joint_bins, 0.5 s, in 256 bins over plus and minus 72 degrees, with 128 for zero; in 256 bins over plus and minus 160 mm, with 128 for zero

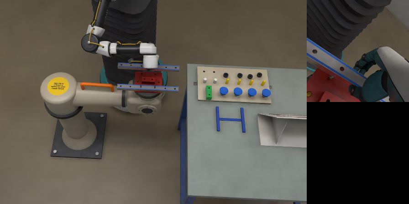R joints -3 58 113 96 -99 -87, 292 -343 954, 0 0 -100, -38 92 0, 24, tips 14 28 124, 23 67 125, 5 67 125, -10 43 56, -22 41 51. Torso joints 441. Base. Camera 741 -1315 2524, -18 44 -88, 90 43 2

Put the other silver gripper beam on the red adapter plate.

129 121 126 121 123 126 23 127 128 128 129 127 128 128 128 128 128 128 128 128 128 128 128 128 128 128
